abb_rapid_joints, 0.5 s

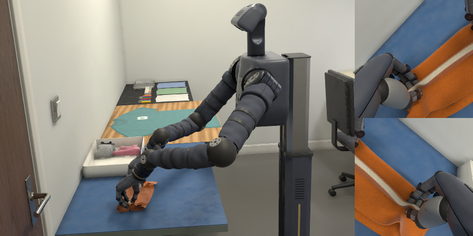R joints 41 7 -64 83 9 -73 62, 557 52 16, 1 8 -100, 100 6 1, 4, tips 17 37 123, 21 55 125, 4 57 124, -13 53 122, -27 54 109. L joints 49 49 -71 91 47 -42 34, 579 222 16, -1 -7 -100, -96 29 -1, 2, tips 17 -38 123, 20 -55 125, 4 -56 124, -13 -53 122, -28 -54 109. Torso joints 732. Base. Camera 372 1731 748, 0 -97 -26, -100 1 -6
T_ROB_R: MoveAbsJ [40.6,7.1,-63.6,83.2,8.6,-73.3,61.8], vmax, fine, tool0;
T_ROB_R: g_MoveTo 3.5;
T_ROB_R: Set_thumb [16.6,37.3,123.3];
T_ROB_R: Set_index [21.3,55.2,125.1];
T_ROB_R: Set_middle [4.2,56.5,124.2];
T_ROB_R: Set_ring [-12.9,52.9,122.1];
T_ROB_R: Set_little [-27.2,53.9,109.1];
T_ROB_L: MoveAbsJ [48.8,49.4,-71.4,91.4,46.5,-41.8,34.4], vmax, fine, tool0;
T_ROB_L: g_MoveTo 2.2;
T_ROB_L: Set_thumb [16.6,-38.5,123.3];
T_ROB_L: Set_index [20.4,-55.2,124.6];
T_ROB_L: Set_middle [4.3,-56.1,123.6];
T_ROB_L: Set_ring [-12.9,-53.2,121.9];
T_ROB_L: Set_little [-27.9,-54.5,109.2];
Set_torso [731.6];
Set_base [0.0,0.0,0.0];

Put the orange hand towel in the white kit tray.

T_ROB_R: MoveAbsJ [40.8,7.2,-63.1,84.5,8.9,-75.3,61.8], vmax, fine, tool0;
T_ROB_R: g_MoveTo 0.0;
T_ROB_R: Set_thumb [16.6,51.4,118.3];
T_ROB_R: Set_index [20.3,45.4,122.1];
T_ROB_R: Set_middle [4.1,53.3,123.2];
T_ROB_R: Set_ring [-13.0,50.7,121.3];
T_ROB_R: Set_little [-27.2,52.7,109.1];
T_ROB_L: MoveAbsJ [49.5,50.0,-71.1,92.5,47.4,-43.3,34.2], vmax, fine, tool0;
T_ROB_L: g_MoveTo 0.0;
T_ROB_L: Set_thumb [16.8,-52.1,118.3];
T_ROB_L: Set_index [20.0,-47.0,121.7];
T_ROB_L: Set_middle [4.5,-53.7,123.5];
T_ROB_L: Set_ring [-12.9,-50.9,122.0];
T_ROB_L: Set_little [-27.2,-52.9,109.2];
